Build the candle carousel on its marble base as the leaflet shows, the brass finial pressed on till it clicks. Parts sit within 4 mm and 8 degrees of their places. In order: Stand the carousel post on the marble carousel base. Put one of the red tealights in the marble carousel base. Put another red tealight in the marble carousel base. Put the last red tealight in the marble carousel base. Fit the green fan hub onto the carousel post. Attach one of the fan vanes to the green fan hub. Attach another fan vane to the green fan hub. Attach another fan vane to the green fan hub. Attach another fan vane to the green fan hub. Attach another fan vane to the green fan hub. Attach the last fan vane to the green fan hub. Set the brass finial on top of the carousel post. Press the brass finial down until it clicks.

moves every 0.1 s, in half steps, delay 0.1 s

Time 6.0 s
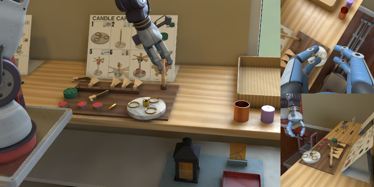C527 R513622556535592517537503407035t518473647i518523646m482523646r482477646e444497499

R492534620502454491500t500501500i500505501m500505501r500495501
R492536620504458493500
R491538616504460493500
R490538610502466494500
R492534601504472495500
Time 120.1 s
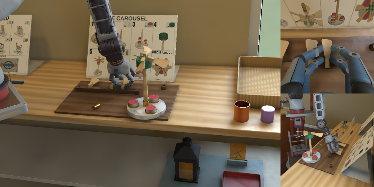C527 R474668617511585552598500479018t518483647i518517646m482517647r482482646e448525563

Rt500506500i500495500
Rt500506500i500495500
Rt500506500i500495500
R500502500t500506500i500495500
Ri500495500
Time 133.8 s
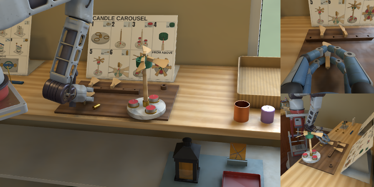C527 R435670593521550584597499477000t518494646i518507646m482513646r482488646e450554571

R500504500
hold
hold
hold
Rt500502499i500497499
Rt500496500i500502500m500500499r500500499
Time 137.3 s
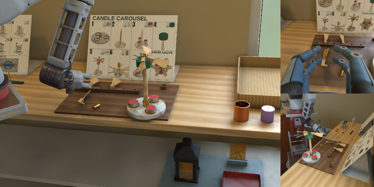C527 R433653587511551585599498489032t518476646i518524647m482524647r482476647e455536562

R501508517494436479500
R503508515495434472500
R501506514496434468500
R502504513495436466500
R501504511494438464500
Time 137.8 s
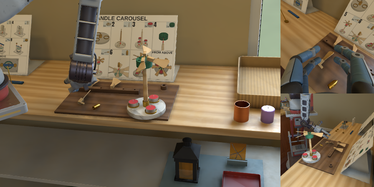C527 R432655592473558577583474548036t518474646i518526647m482526647r482474647e459526550

R500504513496438462500
R500504513496438462500
R500504513494438461500
R499506510494440461500
R498506509494440461500
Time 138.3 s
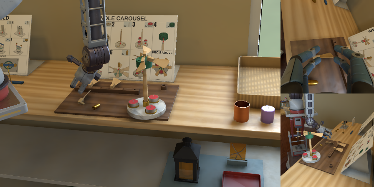C527 R432657594459573555532455584036t518474646i518526647m482526647r482474647e452517554

R498506509497440461500
R497506510497440461500
R497506510496440462500
R497506510494440461500
R498508509497440461500
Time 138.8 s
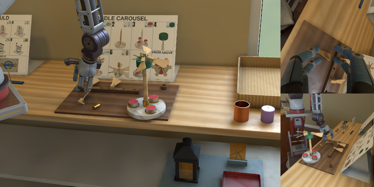C527 R432659595464588530468458585036t518474646i518526647m482526647r482474647e441512561

R495508509497438461500
R494508508496438462500
R495510509496440462500
R495512509497446461500
R494514510497452463500
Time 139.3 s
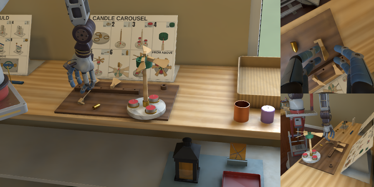C527 R431662597486598514418481553036t518474646i518526647m482526647r482474647e428509568

R495512506498464472500
R497510503499476483500
R497506500499488492500
R499502502498496496500
hold
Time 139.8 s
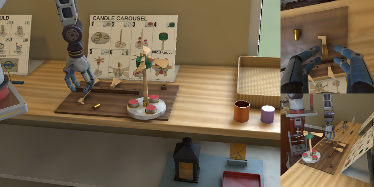C527 R431664598498599511407494535036t518474646i518526647m482526647r482474647e422510572

R500500500500500500500
hold
hold
hold
R504514498
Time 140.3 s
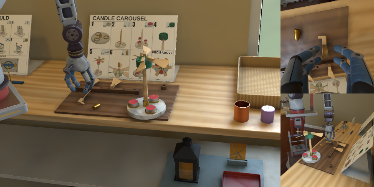C527 R431664598498599511407494535036t518474646i518526647m482526647r482474647e422510572

R507526498500498500500t500501500i500498500m500498500r500502500
R508534499i500498499
R506534500t500504499i500492498m500493498r500507498
R504532501501500498500t500501500i500498500m500498500r500502500
R502526501i500499500m500498500r500502500
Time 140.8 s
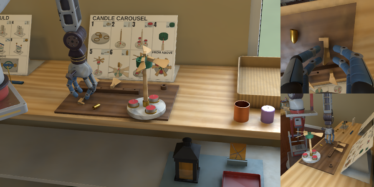C527 R432671598498599510406494535029t518477646i518522646m482522646r482478646e425516574

R502514501t500504499i500495499m500494499r500506499
Rt500499500i500501500m500501500r500499500
R500500500t500500501
Rt500500501i500501501m500500501r500500501
Rt500504501i500497501m500496501r500504501
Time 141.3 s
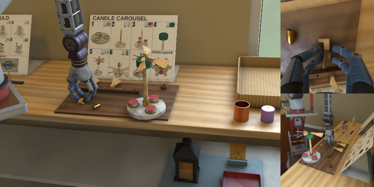C527 R432674598498599510406495535029t518477647i518522646m482521646r482479646e425519576

Rt500505500
Rt500506500i500495500m500495500r500505500
Rt500506500i500495500m500494500r500506500
Rt500506500i500495500m500494500r500506500
Rt500506500i500495500m500494500r500506500
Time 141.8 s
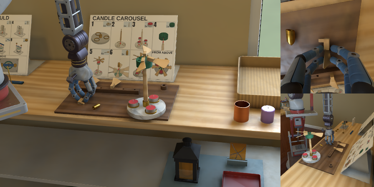C527 R432674598498599510406495535014t518486647i518515647m482513647r482487647e425519576

Rt500506500i500494500m500494500r500506500
Rt500500499i500499499m500494499r500506499
Rt500503499i500497499m500498499r500504499
Rt500507497i500492497m500493497r500505497
Rt500509497i500488496m500491496r500508496
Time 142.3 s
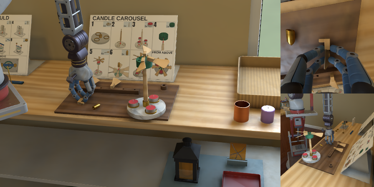C527 R432674598498599510406495535010t518488647i518514647m482510647r482492647e425519576

hold
hold
R500494500i500489496
R500484500
R500472500
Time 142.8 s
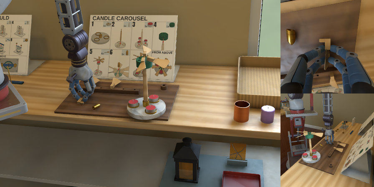C527 R432672598498599511406495535009t518489647i518514647m482509647r482492646e425517575

R501464498
R501454496498502499500
R505446494500508494500
R512448486501518490500
R517456480500526484500
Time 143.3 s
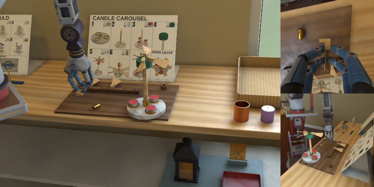C527 R434660597503599512409498540009t518489647i518514647m482509647r482492646e422506569

R518462476503528481500
R518462476505534478500
R522458474512546474500
R521456473515556470500
R521458473515560470500
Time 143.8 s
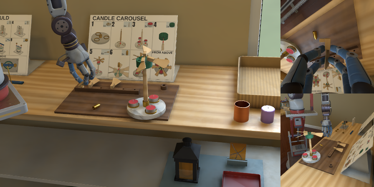C527 R439650591525596513426510567009t518489647i518514647m482509647r482492646e417499566

R521462476516562472500
R519466477518562470500
R518466479520560467500
R517468480521556466500
R518468479523554467500i500488495
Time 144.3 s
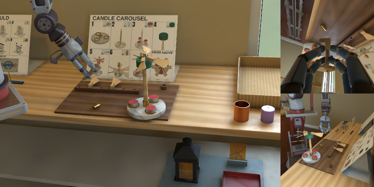C527 R446639584558581505480508598009t518489647i518514647m482509647r482492646e405495567

R517470480524554465500
R518470482527552462500
R518472482527550460500
R520472480528550461500
R518472482528548461500
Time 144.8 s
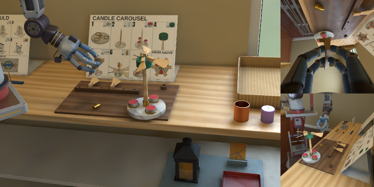C527 R451631579579561492521485597009t518489647i518514647m482509647r482492646e400499572

R520472483528548458500
R521474484529546457500
R523476485529546457500
R524476487529544457500
R527478486529544457500
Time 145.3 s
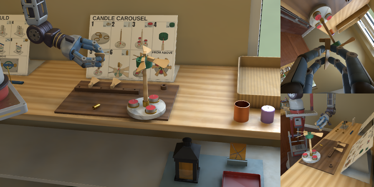C527 R458623574588532466547445569009t518489647i518514647m482509647r482492646e399510580

R530480486529544457500
R533482489529544457500
R535484493529544457500
R538486493528546455500
R542488494528546455500m500493497r500506498
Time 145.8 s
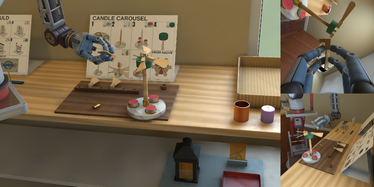C527 R466617570577512437539413531009t518489647i518514647m482509647r482492646e410520583

R545492496526546457500
R548494499526546457500
R552496497524544460500
R553500490520538464500
R547504482512528474500
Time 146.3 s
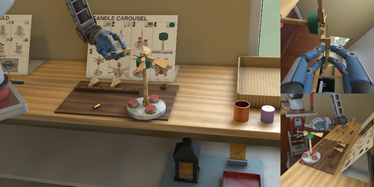C527 R477616569552506415512401501009t518489647i518514647m482508646r482492647e423529582

R534510476506514487500
R519510477
R509506487
hold
R501502498
